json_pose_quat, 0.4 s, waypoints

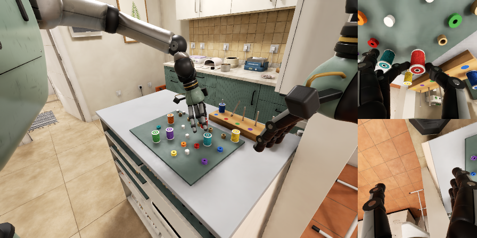R 446 -190 245, 0 0 -100, 0 100 0, 126, tips 0 -75 145, 23 74 147, 0 74 147, -23 74 147. L 558 248 76, 24 -26 -94, 71 71 -2, 26, tips 0 23 145, 23 -78 145, 0 -21 146, -23 -78 145. Base. Camera 211 -253 422, 36 79 -49, 90 -44 -5
{"right": {"position": [0.446, -0.190, 0.245], "rotation": [0.001, 0.000, -1.000, 0.000], "gripper": 0.126, "thumb": [0.000, -0.075, 0.145], "index": [0.023, 0.074, 0.147], "middle": [0.000, 0.074, 0.147], "ring": [-0.023, 0.074, 0.147]}, "left": {"position": [0.558, 0.248, 0.076], "rotation": [0.161, 0.376, 0.909, -0.075], "gripper": 0.026, "thumb": [0.000, 0.023, 0.145], "index": [0.023, -0.078, 0.145], "middle": [0.000, -0.021, 0.146], "ring": [-0.023, -0.078, 0.145]}, "base": [0.000, 0.000, 0.000]}

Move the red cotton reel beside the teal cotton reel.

{"left": {"position": [0.546, 0.246, 0.052], "rotation": [0.160, 0.376, 0.909, -0.076], "gripper": 0.012, "thumb": [0.000, 0.022, 0.144], "index": [0.023, -0.079, 0.145], "middle": [0.000, -0.019, 0.146], "ring": [-0.023, -0.079, 0.145]}}
